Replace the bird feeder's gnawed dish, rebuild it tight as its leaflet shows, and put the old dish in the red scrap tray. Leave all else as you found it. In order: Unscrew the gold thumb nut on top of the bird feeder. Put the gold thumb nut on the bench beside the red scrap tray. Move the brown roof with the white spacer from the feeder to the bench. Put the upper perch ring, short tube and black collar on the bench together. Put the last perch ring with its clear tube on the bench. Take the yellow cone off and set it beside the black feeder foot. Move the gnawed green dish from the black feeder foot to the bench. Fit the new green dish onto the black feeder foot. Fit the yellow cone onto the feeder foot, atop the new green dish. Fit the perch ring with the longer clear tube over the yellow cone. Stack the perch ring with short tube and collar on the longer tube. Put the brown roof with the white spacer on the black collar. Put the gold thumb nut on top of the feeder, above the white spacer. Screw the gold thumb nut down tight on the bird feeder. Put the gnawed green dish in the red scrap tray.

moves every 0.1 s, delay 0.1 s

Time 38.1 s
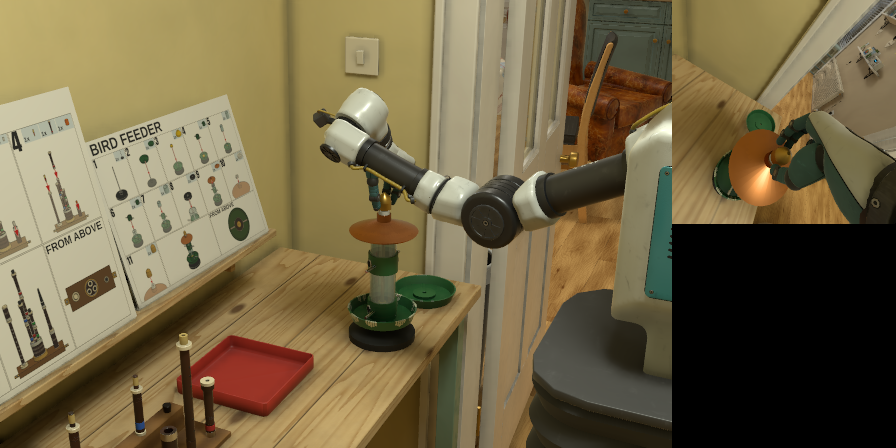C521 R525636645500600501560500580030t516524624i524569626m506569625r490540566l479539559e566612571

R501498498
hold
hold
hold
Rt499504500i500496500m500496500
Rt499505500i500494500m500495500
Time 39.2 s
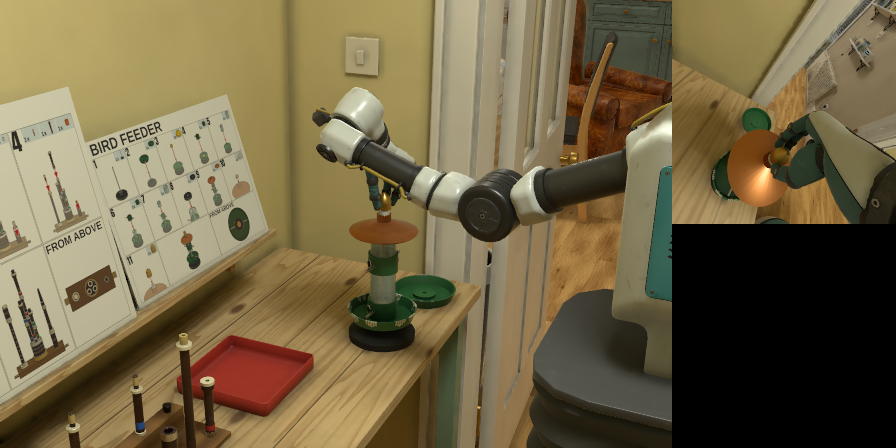C521 R525636645500600500561500579022t515527625i524562626m507564626r490540566l479539559e565612571

R500499498500473500500t502520494i499493497m499492496
R501498498500458501500t501517495i499492497r500500497l501500497
R501498499500447501500t501517495i499491497m500491497r500500497
R501498499501442500500l501501498
R501498499501441500500r500500497l500500498
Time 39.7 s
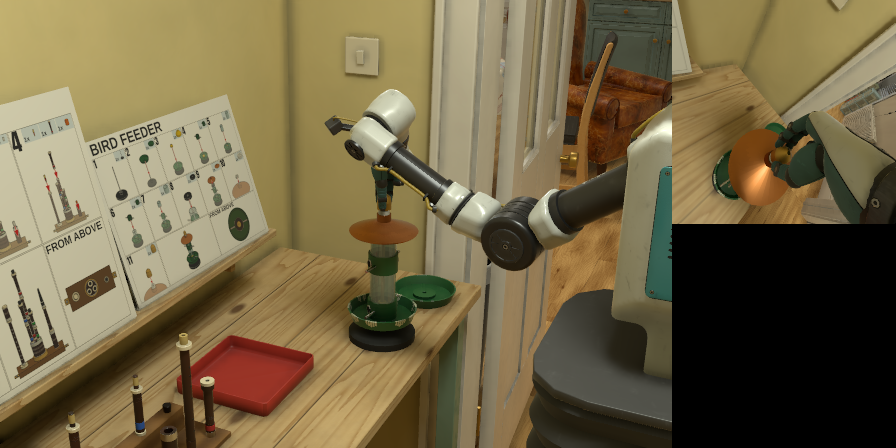C521 R525636645500600500492500600019t516529624i524562625m506564625r490540561l479540555e579627573

R501498499500441500500
R501498500500441500500t500517495m500492497r500501497l500500498
R501498500500441501500
R501498500499442501500
R500498500499443501500i498493498r500501498l500501498
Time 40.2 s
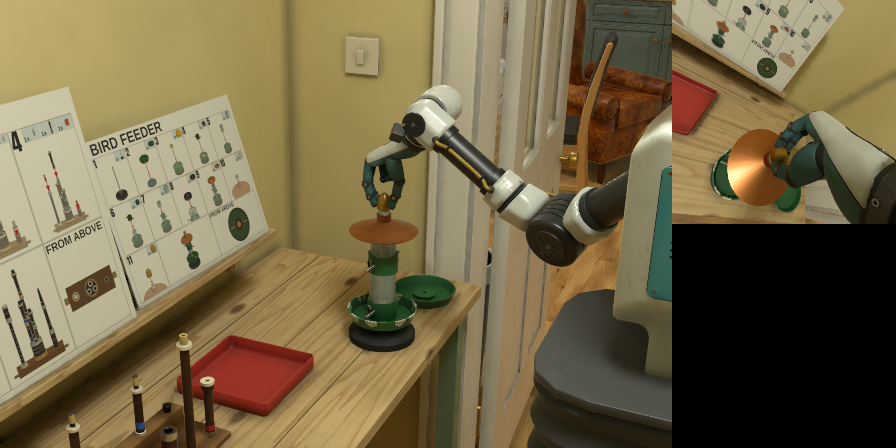C521 R525636645500600500411500545019t516529624i524562625m506563625r490541558l479540553e599625587

R500498500499445501500
R500498500499451501500
R500498500499456500500r500501499l500501499
R500498500500461500500
R500498500500467500500t498517494i499492497
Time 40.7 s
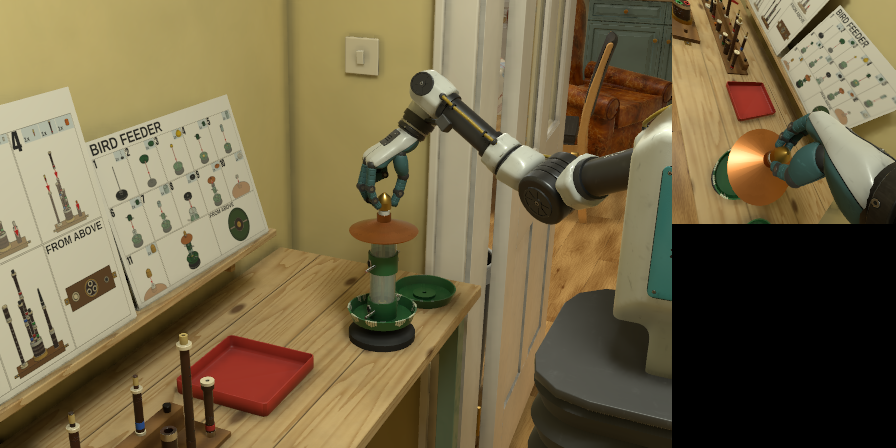C521 R525636645500600500407500464019t517529624i524562625m507563625r490542556l478542551e591609594

R500498500499475500500
R500498500499480500500
R500497499500485500500t497517495
R500497498500492500500
hold
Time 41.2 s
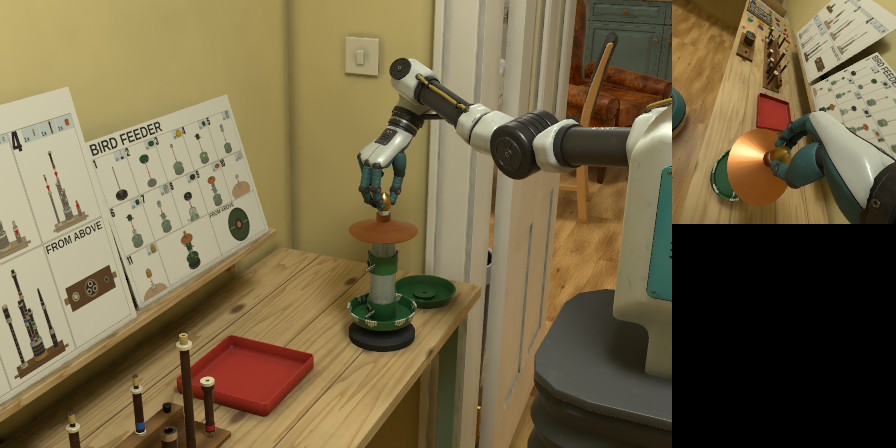C521 R525636645499600499423499436019t517529624i524563625m507563625r490543556l478542550e580592595

hold
hold
R500498498t498508498i499496499m500496499
R500498498500502500500t501500500i500499500m500499500
R500498498500509500500t500498500i500502500m500502500
R501498499500516499500t499497500i500504500m500504500
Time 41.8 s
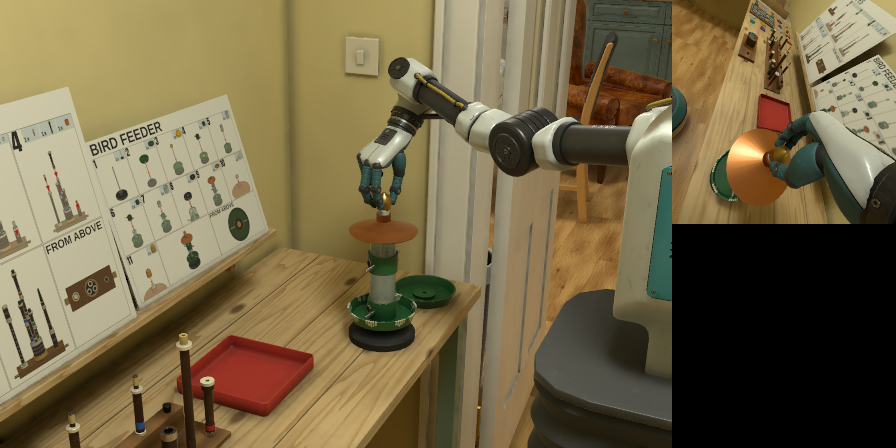C521 R525636645499600500421499439022t519527624i525564626m507564626r490543556l478542550e582596595

R501498498499519499500
R501498498499524500500
R502498497500532500500t500499500
R502498496500538500500i500501500m500501500r500499502l500499501
R501498497500543500500t499500500r500497503l501497503
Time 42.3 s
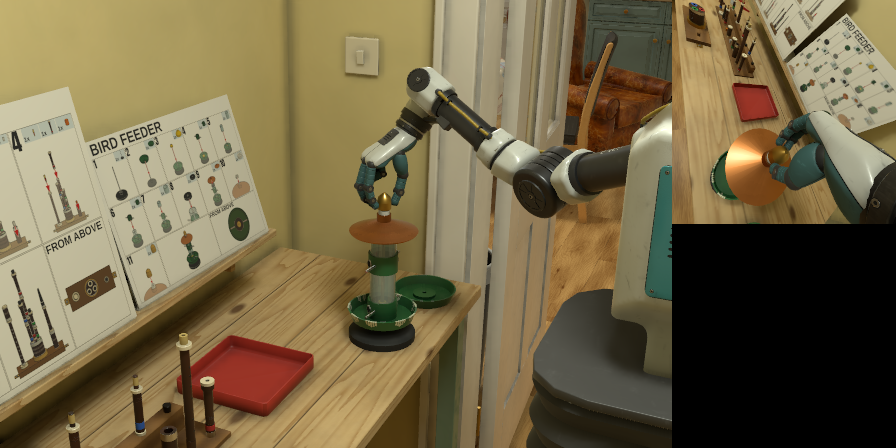C521 R525636645500600500402500482028t517525624i525567625m507568626r490542556l478542551e595614594

R500498498500549500500i499501500r500498506l500499504
R499499498500554500500i499501500l501499503
R499498497500557501500t499500500r500500503l501500505
R499498498500558500500r500500502
R500498499500559500500r500500502l500500504
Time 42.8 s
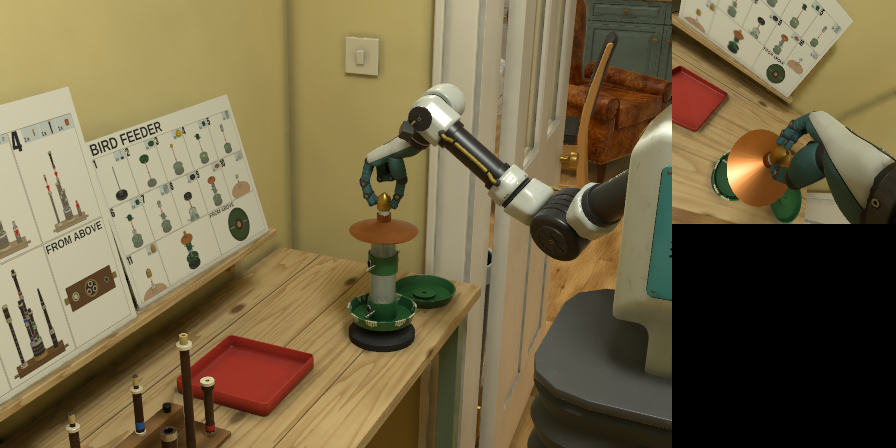C521 R525636645499600499427500568029t515525624i524569625m507569626r490540563l479539557e595628583

R500499499500559499500r500500502l500500502
R500499498500559499500r500500502
R500498498500559498500r500500502
R500498498500559498500
R500498498501554498500
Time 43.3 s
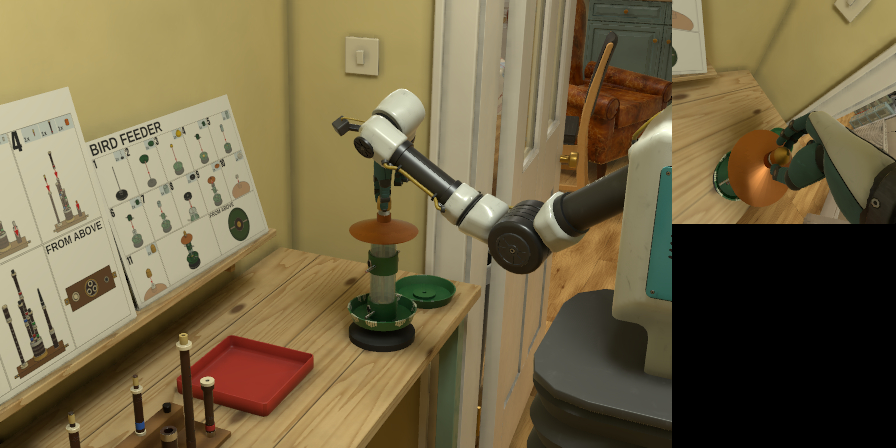C521 R525636645499600500520500598029t515525624i524569625m507569626r490540566l479539559e574623571

R500497497501544499500
R501497497500530499500
hold
R502498498500504499500
R501498498
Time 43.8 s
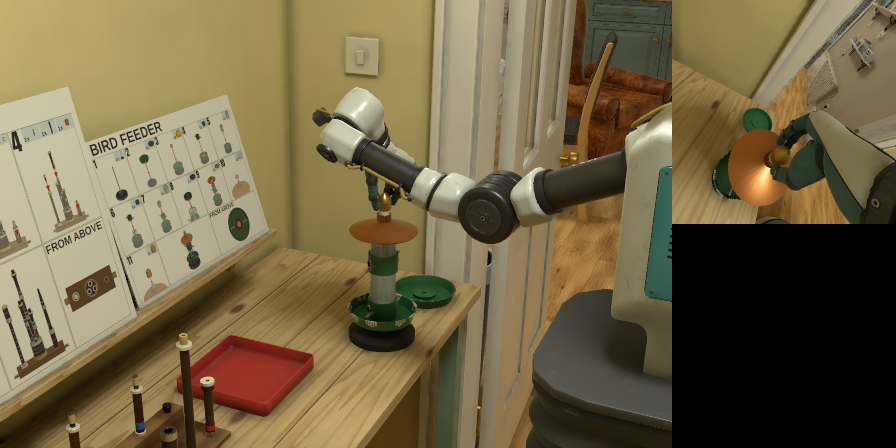C521 R525636645500600501561499579029t515525624i524569625m507569626r490540566l479539559e566612571

hold
Rt500505500i500495500m500494500
R500498499
Rt500505500i500495500m500494500
R501498499t500501500i500499500m499498499
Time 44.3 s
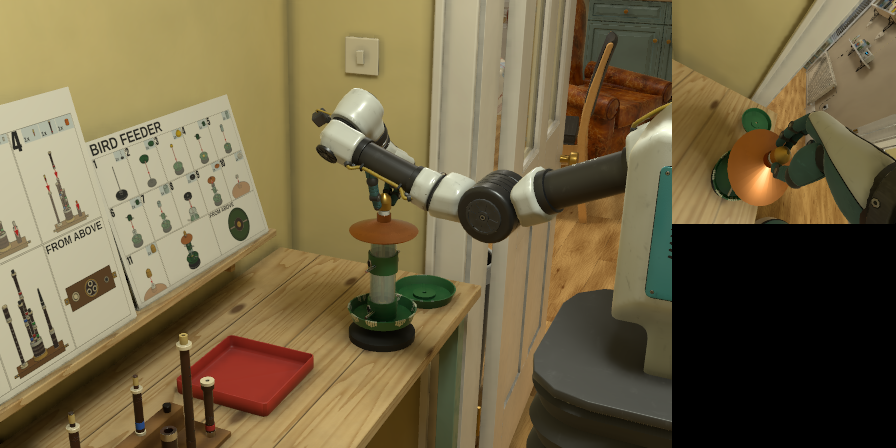C521 R525636645500600501561499579023t515527625i524564626m507564626r490540566l479539559e565612571

Rt501507498i500497499m499496498r500500499
Rt501514496i499494498m499493497r500500497l500500497
R501498499500498500500t502519494i499492497m500491496
R501498499500488500500r500500497l501500497
R501498499500475500500i499492498r500500497l501501498
R501498499500459501500t501516495i499493498m500492497r500500497l501501498
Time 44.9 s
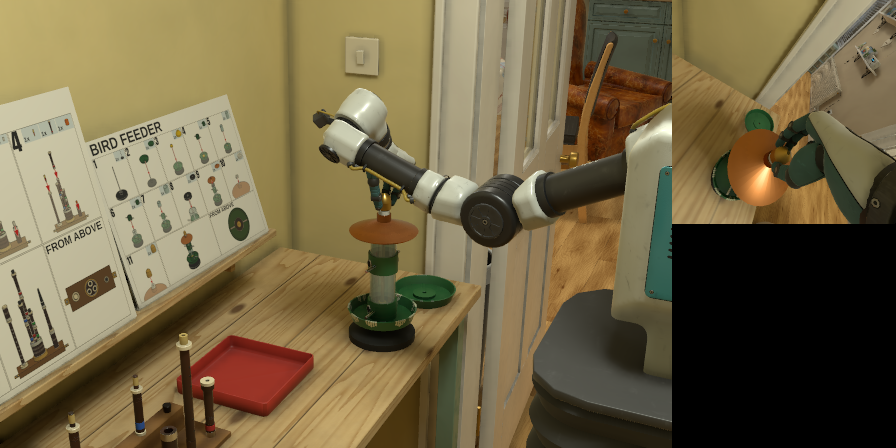C521 R525636645500600500548499588020t516529624i524564625m506563625r490540562l479540556e568617571

R501498499500448501500t500514497i499494499m500493498r500500497l500500498
R501498499500442500500t501516496i499493498r500500497l500500498
R501498499500441500500t501518495i499492498m500492497l500500498
R500498499500441500500r499501498l500501498
R500498499500441501500
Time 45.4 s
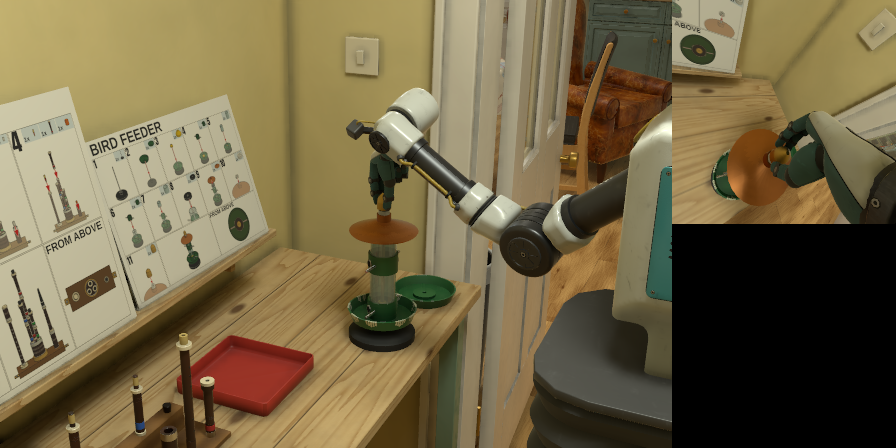C521 R525636645500600500455500589020t516528625i524563625m507563625r490540558l479540552e588629577

R500498499500440501500r500501499l500501499
R501498499500441501500
R501498499500443501500t499518494r500502499l500501499
R500498499499445500500
R500497499499450500500
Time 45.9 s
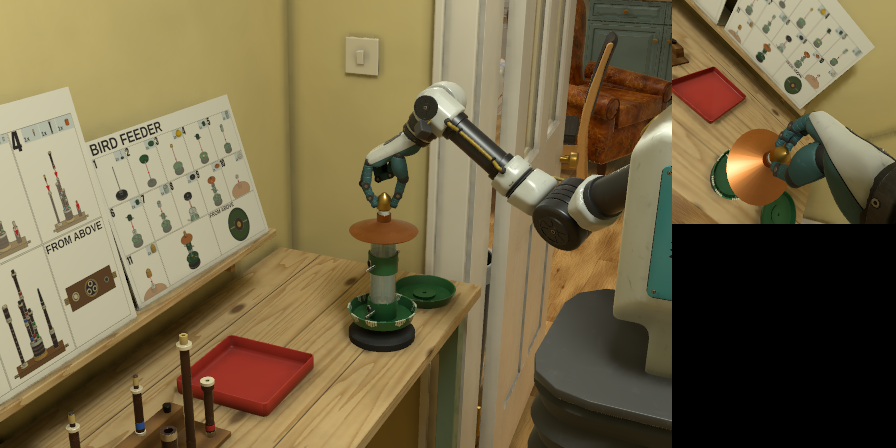C521 R525636645500600500400500509019t516529624i524563625m507563625r490542556l478542551e599619591

R500498499499456501500
R501498500499460501500
R501497499500467500500
R500497499500475500500
R500498499500480500500
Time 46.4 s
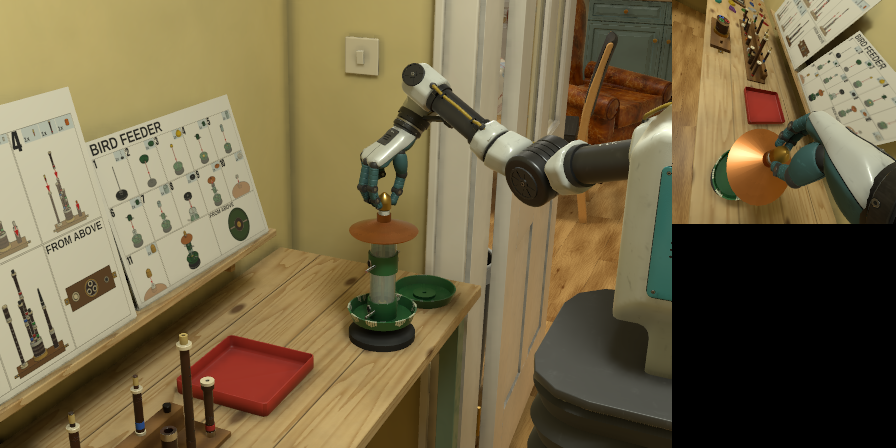C521 R525636645500600500414500449019t517529624i524564625m507563625r490542556l478542551e586602595

R501497499500483500500
R501497498500490500500
hold
hold
Rt498515496m499493498
R501498498500502499500t499507498i499496499m500497499
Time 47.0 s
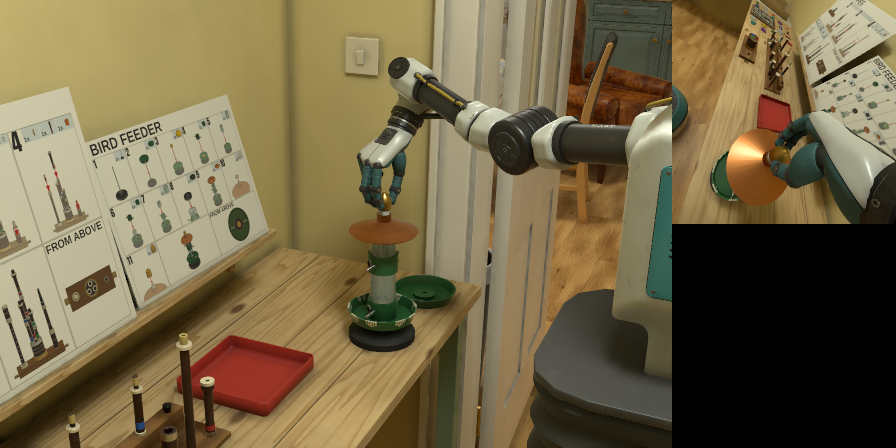C521 R525636645499600499424499436019t517529624i525564626m507563625r490542556l478542551e580592595

R501498499500508499500t500499500i500501500m500501500
R501498499500515500500t500498500i500503500m500503500
R501498498500518500500t500496500i500504500m500504500
R501498497500523500500
R501498497500531500500t500499500i500502500m500503500r500499501l500499501
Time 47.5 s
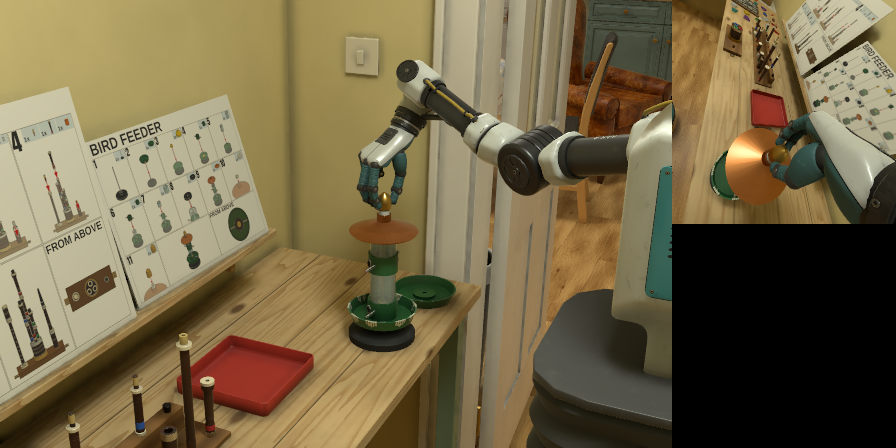C521 R525636646500600500412499452027t517526624i525568626m507567626r490542556l478542551e588605595

R501498496500537500500t499500500r500497503l500500503
R501498497500543500500i499500500r500498506l500499504
R500498498500548500500t499500500l501497504
R500499498500552500500t499500500r500500503l501498505
R499498498500556501500r500500502
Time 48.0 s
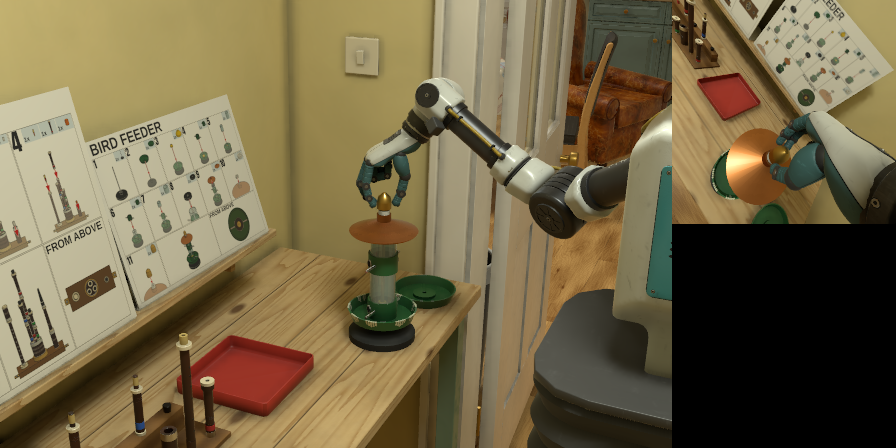C521 R526636645500600500402500522029t516525624i524569626m507569626r490540562l479539556e600622589

R500498498500559501500r500500502l500500502
R500498498500559500500r500500502l500500502
R500499498500559499500r500500502
R500499498500560499500r500500502
R500498498500560499500
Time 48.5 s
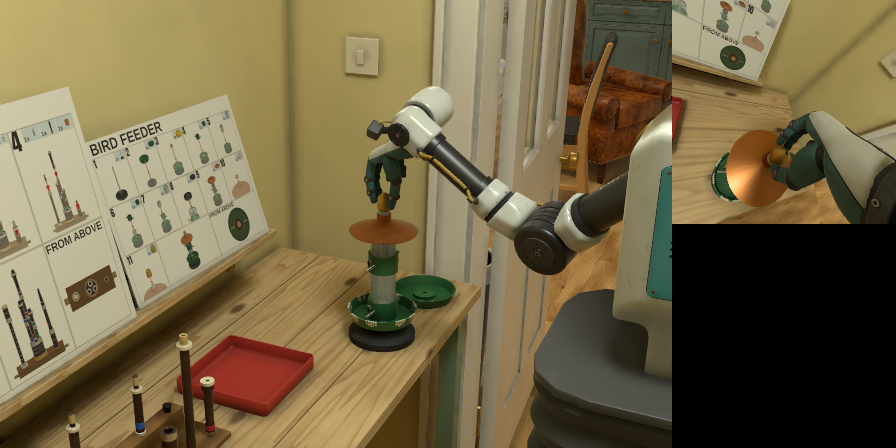C521 R526636645498600500467499594029t515525624i524569626m507569626r490540565l479539560e583628574

R500498498500559498500
R500498498500555498500
R500498498500544498500
R501497498500531499500
R501497498500516499500
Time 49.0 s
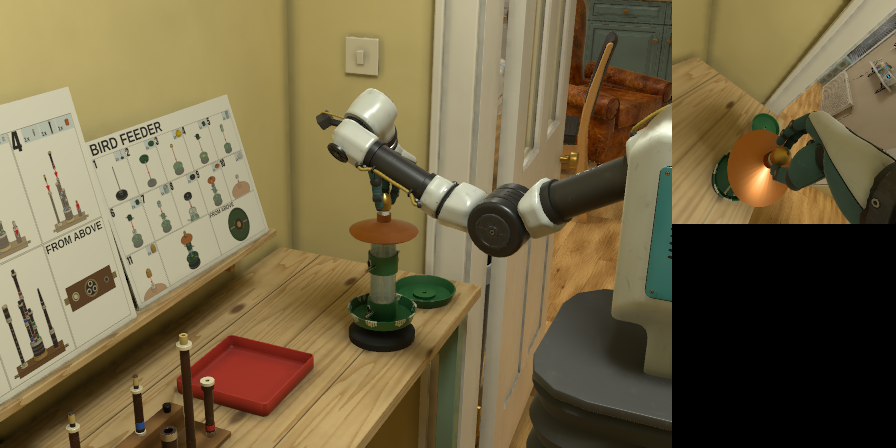C521 R525636645500600501554500584029t515525624i524569626m507569626r490540566l479539560e566614571

hold
R501498498500501500500
hold
hold
Rt500503500i500495500m500496500
R499498498500499500500t500505500i500494500m500494500
